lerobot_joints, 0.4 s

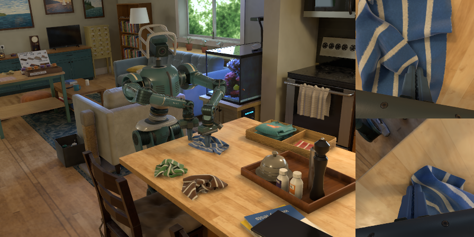R joints 96 19 -112 110 86 -68 116, 375 -28 14, 5 1 -100, 41 91 3, 2. L joints 86 4 -100 62 93 -79 -121, 523 -15 17, -3 -2 -100, 1 -100 2, 2. Torso joints 459. Base. Camera 1956 -1213 843, -77 54 -33, 58 81 -5
{"right_j1.pos": 96.3, "right_j2.pos": 18.6, "right_j3.pos": -112.2, "right_j4.pos": 110.3, "right_j5.pos": 85.7, "right_j6.pos": -68.5, "right_j7.pos": 116.2, "right_grip.pos": 2, "left_j1.pos": 86.2, "left_j2.pos": 3.9, "left_j3.pos": -99.7, "left_j4.pos": 62.5, "left_j5.pos": 93.3, "left_j6.pos": -79.5, "left_j7.pos": -121.2, "left_grip.pos": 2, "t1.pos": 458.6, "forward.pos": 0.0, "left.pos": 0.0, "turn_left.pos": 0.0}

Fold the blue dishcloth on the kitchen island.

{"right_j1.pos": 95.9, "right_j2.pos": 17.9, "right_j3.pos": -112.3, "right_j4.pos": 109.4, "right_j5.pos": 85.7, "right_j6.pos": -68.5, "right_j7.pos": 116.1, "right_grip.pos": 0, "left_j1.pos": 86.2, "left_j2.pos": 4.7, "left_j3.pos": -99.6, "left_j4.pos": 63.0, "left_j5.pos": 93.2, "left_j6.pos": -79.6, "left_j7.pos": -121.5, "left_grip.pos": 0, "t1.pos": 458.3, "forward.pos": 0.0, "left.pos": -0.1, "turn_left.pos": 0.0}
